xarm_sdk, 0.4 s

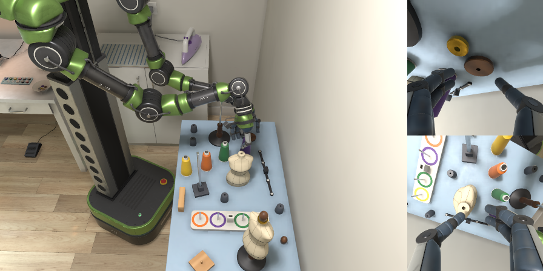R 657 31 1021, -6 -3 -100, -80 60 3, 35, tips 0 -27 146, 12 25 146, -12 25 147. L 632 281 817, 45 -38 -81, 51 85 -11, 72, tips 0 45 145, 12 -44 147, -12 -44 147. Base. Camera 911 -794 1977, -31 60 -74, 89 45 0
right.set_servo_cartesian([657.4, 30.5, 1020.5, 178.5, -3.6, -126.5])
right.set_gripper_position(235)
right.move_thumb(0.0, -26.7, 145.5)
right.move_index(11.5, 25.5, 146.2)
right.move_middle(-11.5, 25.2, 146.5)
left.set_servo_cartesian([632.3, 281.0, 817.3, -171.9, 35.4, 153.9])
left.set_gripper_position(486)
left.move_thumb(0.0, 45.1, 145.5)
left.move_index(11.5, -44.0, 146.7)
left.move_middle(-11.5, -44.1, 146.7)
base.move(0.0, 0.0, 0.0)

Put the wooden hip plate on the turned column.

right.set_servo_cartesian([657.2, 30.5, 1020.7, 178.4, -3.6, -126.5])
right.move_thumb(0.0, -27.1, 145.6)
right.move_index(11.5, 25.6, 146.2)
right.move_middle(-11.5, 25.5, 145.8)
left.set_servo_cartesian([633.0, 280.6, 796.5, -172.0, 35.4, 153.9])
left.set_gripper_position(487)
left.move_thumb(0.0, 45.7, 145.6)
left.move_index(11.5, -44.4, 146.7)
left.move_middle(-11.5, -44.4, 146.7)
base.move(-0.3, 0.0, 0.0)
